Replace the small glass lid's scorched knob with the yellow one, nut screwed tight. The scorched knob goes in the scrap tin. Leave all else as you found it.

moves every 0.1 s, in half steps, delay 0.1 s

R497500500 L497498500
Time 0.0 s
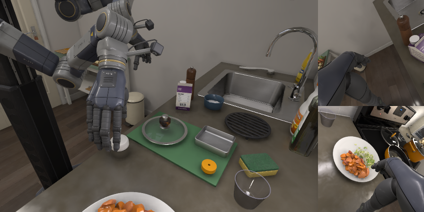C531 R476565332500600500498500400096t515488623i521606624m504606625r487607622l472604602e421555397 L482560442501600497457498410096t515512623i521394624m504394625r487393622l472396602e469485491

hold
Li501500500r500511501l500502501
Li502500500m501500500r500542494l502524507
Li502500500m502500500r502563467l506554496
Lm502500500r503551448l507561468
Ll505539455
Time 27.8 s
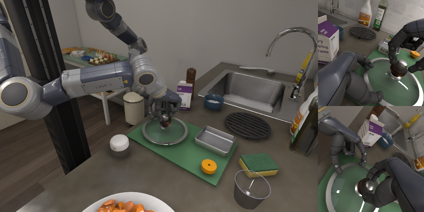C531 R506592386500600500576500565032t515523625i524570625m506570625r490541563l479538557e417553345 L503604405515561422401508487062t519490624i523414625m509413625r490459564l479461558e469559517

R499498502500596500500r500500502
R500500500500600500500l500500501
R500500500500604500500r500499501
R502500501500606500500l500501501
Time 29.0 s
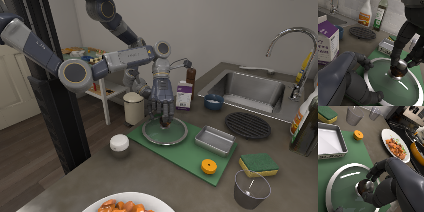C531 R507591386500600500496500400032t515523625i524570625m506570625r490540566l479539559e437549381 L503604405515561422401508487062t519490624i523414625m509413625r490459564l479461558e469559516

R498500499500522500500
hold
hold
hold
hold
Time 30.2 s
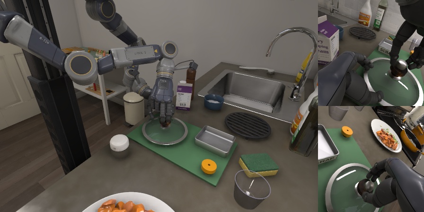C531 R507592386500600500487500401032t515523625i524570625m506570625r490540566l479539559e439547384 L503604405515561422401508487062t519490624i523414625m509413625r490459564l479461558e469559516

Rt500506500i500495500m500495500
R498500499500498500500t500501500i500495500m500495500
Ri500495500m500495500
Ri500495500m500500499
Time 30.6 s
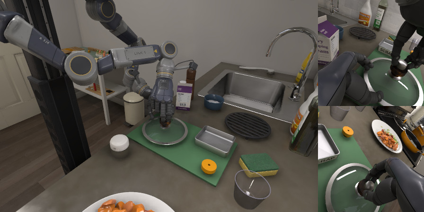C531 R507592386500600500488500401021t515527625i524562625m506564626r490540566l479539559e439547383 L503604405515561422401508487062t519490624i523414625m509413625r490459564l479461558e469559516

R498500499500498500500i500495500m500501499
R498500499500496500500t501506499i499499500m500497499
R497500500500488500500t501512497i499497498m500493498r500501498l500500498
R497500500500476500500i499497498m500494499r500500497l501500497
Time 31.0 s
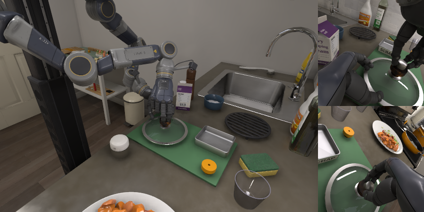C531 R507592386500600500491500400020t515527625i524561626m507564625r490540566l479539559e438547383 L503604405515561422401508487062t519490624i523414625m509413625r490459564l479461558e469559516

R497500500500456500500t501512497i499495498m499494498r500500497e478526459
R498500499500436500500t500512497i499494498m499494498r500500497l501501497
R498500499502416501500r500500497
R496500499502402501500t499513496m500494498l500500498
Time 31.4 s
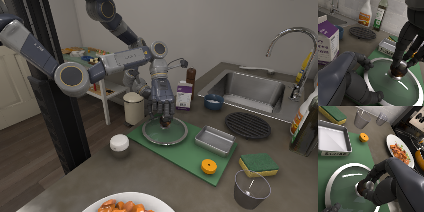C531 R507592386500600500529500404018t516529625i524561625m506563625r490540562l479540556e434553375 L503604405515561422401508487062t519490624i523414625m509413625r490459564l479461558e469559516

R496500499501396498500t499514496i499493498m500493498r500500497l500500498e437536424
R496500499501396498500t499516495m500493497l500500498
R496500499500396500500t499516495i499492498m500492497r500501497l500501498
R496500499500396500500l500501498e451506442
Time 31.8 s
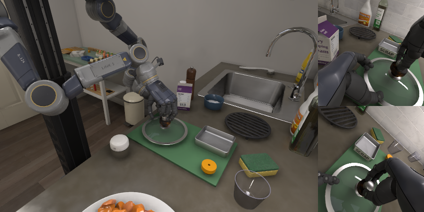C531 R507592387500600500588500452018t516529624i524561625m506563625r490540559l479540553e421561360 L503604405515561422401508487062t519490624i523414625m509413625r490459564l479461558e469559516

R497500500502396501500r500501498
R498500499502398501500
R498500499503402500500
R498500499503404500500r500502499l500501499
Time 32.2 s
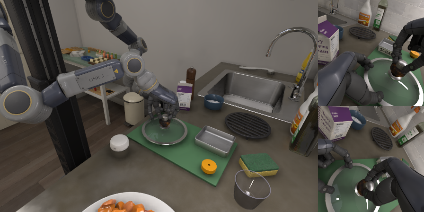C531 R506592387500600499594500535018t515529624i524561625m506563625r490541557l478541551e413558347 L503604405515561422401508487062t518491624i523414625m509414625r490459564l479461558e469559516

R500500497502404501500
R500500497502402501500
R500500497500400500500
R500500497500398500500
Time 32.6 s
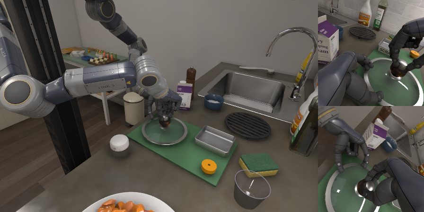C531 R506592386500600500546500589018t515529624i524561625m506563625r490543556l478542550e423549347 L503604405515561422401508487062t519491624i523414625m509414625r490459564l479461558e469559516

R501500498502408501500
R500500500502428501500
R500498500500452500500
R499498502499478502500
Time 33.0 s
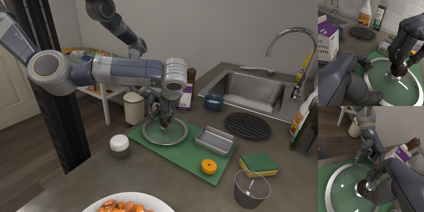C531 R506592386500600501496499600018t515529624i524561625m506563625r490543556l478542550e434540354 L503604405515561422401509487062t519491624i523414625m509413625r490459564l479461558e469559516

Rt498515495i498492497
Rt498513497i498493498
Rt498511497i499495498m500494497
hold
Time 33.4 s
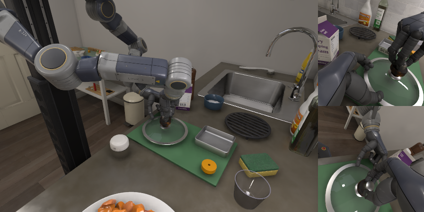C531 R506592386500600500491500600018t514528624i524560625m506563625r490543556l478542550e437537357 L503604405515561422401509487062t519490624i523414625m509413625r490459564l479461558e469559516

Rt499509498i499496499m500495498
Rt500503500i499499500m500498500
Rt500499500i500501500m500501500
Rt500498500i500502500m500502500
R498500499500504500500t500497500i500503500m500503500
R498500499500514500500t500496500i500504500m500504500
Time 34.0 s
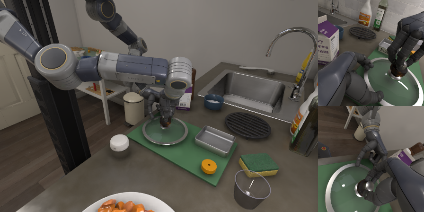C531 R506591387500600500491500600023t514526625i524562625m506565625r490543556l478542550e437537357 L503604405515561422401509487062t519490624i523414625m509413625r490459564l479461558e469559516

R498500499500526500500i500507500m500505500r500498504l500498504
R497500498500544500500i500506500m500504500r500499504l500499503e458534459
R497500498500562500500r500498507l501498506
R496500499500582500500t501500500l501499502
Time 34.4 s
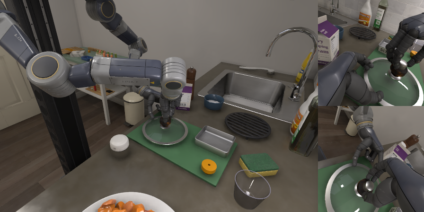C531 R507592386500600500511500599031t514523625i524569625m506569625r490541559l478541553e432541352 L503604405515561422401508487062t519490624i523414625m509413625r490459564l479461558e469559516

R497500500500598500500r500500504l500500502
R498498503501600498500r500500502l500500502e434560489
R499498504501598498500r500500502
R500498503500598500500
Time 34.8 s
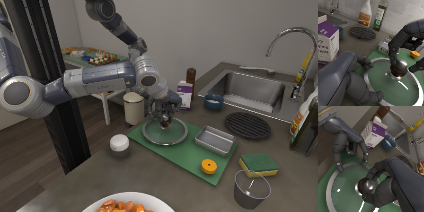C531 R506592386500600500571501571032t515523625i524570625m506570625r490541564l478540556e417554346 L503604405515561422401509487062t519490624i523414625m509413625r490459564l479461558e469559516

R502498501500596500500r500500501l500500502
R502500501500598500500
R500500500499604502500
R500500500499606502500l501499501
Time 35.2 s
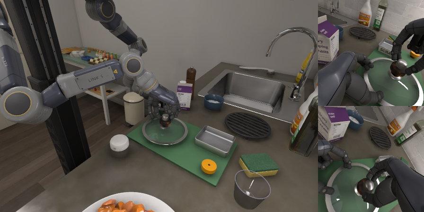C531 R506592386500600501600500505032t515523625i524570625m506570625r490541565l478540559e413561350 L503604405515561422401509487062t519490624i523414625m509413625r490459564l479461558e469559516

R500500500497606500500
R501500498497606500500
R501500498499608502500
R500500500499608502500e570456574
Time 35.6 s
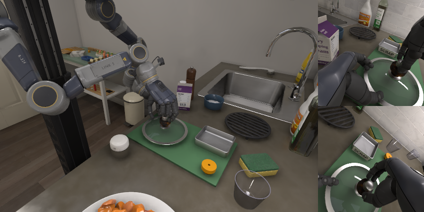C531 R507591386501600501574500433032t515523625i524570625m506570625r490541566l479539560e422561363 L503604405515561422401508487062t519490624i523414625m509413625r490459564l479461558e469559516

R500500500499606502500
R498498499499594502500
R497498500499572502500
R497498500500544500500
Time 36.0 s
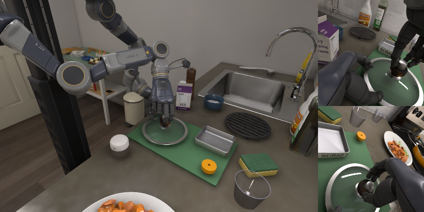C531 R507592386500600500500500400032t515523625i524570625m506570625r490541566l479539560e437549382 L503604405515561422401508487062t519490624i523414625m509413625r490459564l479461558e469559516

R497500500500518500500
hold
hold
Rt500502500i500499500m500499500
